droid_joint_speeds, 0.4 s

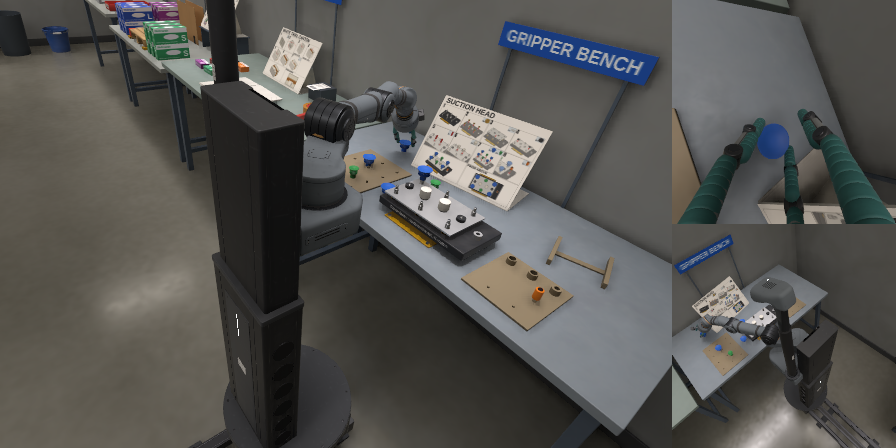R joints -43 21 89 19 -3 36 72, 825 399 69, 58 31 -76, 68 34 65, 59. Torso joints 786. Base. Camera -408 -629 748, 53 61 -59, 79 -60 8

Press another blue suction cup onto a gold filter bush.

[-0.45, 0.59, -0.33, 0.11, 0.03, 0.27, -0.24, 0.61, 0.000, 0.000, 0.000, 0.000]
